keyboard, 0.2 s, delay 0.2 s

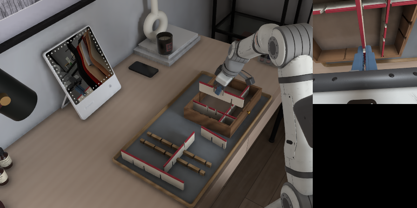R 195 898 1061, -25 95 19, -60 0 -80, 3. Camera 1779, -4 67 74, 100 6 0

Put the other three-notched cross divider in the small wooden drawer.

> f15 w1 x3
